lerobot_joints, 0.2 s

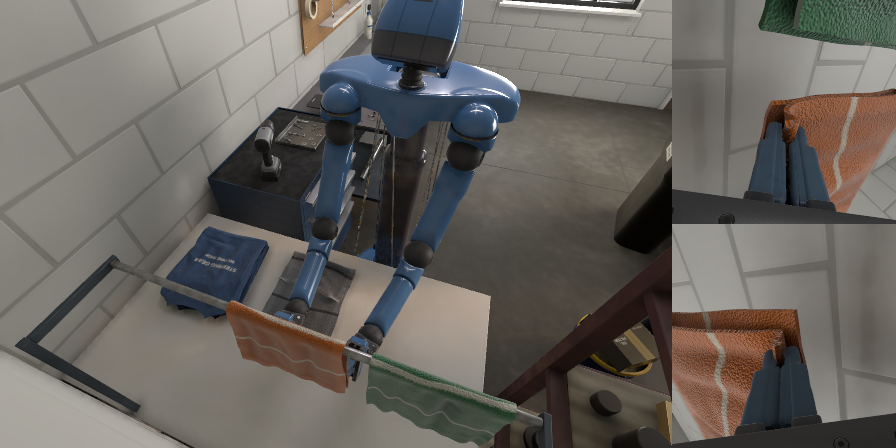R joints -6 37 52 3 35 -96, 828 -146 1079, 83 5 56, 56 0 -83, 5. L joints -13 40 45 4 40 -101, 819 52 1076, 80 -14 58, -59 -1 81, 7. Torso joints 597. Base. Camera 1060 155 1902, -63 -26 -74, -36 93 -2
{"right_j1.pos": -5.8, "right_j2.pos": 37.4, "right_j3.pos": 51.9, "right_j4.pos": 3.3, "right_j5.pos": 34.8, "right_j6.pos": -95.9, "right_grip.pos": 5, "left_j1.pos": -13.3, "left_j2.pos": 40.2, "left_j3.pos": 45.5, "left_j4.pos": 4.2, "left_j5.pos": 40.2, "left_j6.pos": -101.3, "left_grip.pos": 7, "t1.pos": 596.8, "forward.pos": 0.0, "left.pos": 0.0, "turn_left.pos": 0.0}

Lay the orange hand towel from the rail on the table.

{"right_j1.pos": -5.8, "right_j2.pos": 37.4, "right_j3.pos": 51.9, "right_j4.pos": 3.3, "right_j5.pos": 34.8, "right_j6.pos": -95.9, "right_grip.pos": 0, "left_j1.pos": -13.3, "left_j2.pos": 40.2, "left_j3.pos": 45.4, "left_j4.pos": 4.2, "left_j5.pos": 40.2, "left_j6.pos": -101.3, "left_grip.pos": 4, "t1.pos": 596.8, "forward.pos": -0.1, "left.pos": -0.1, "turn_left.pos": 0.0}
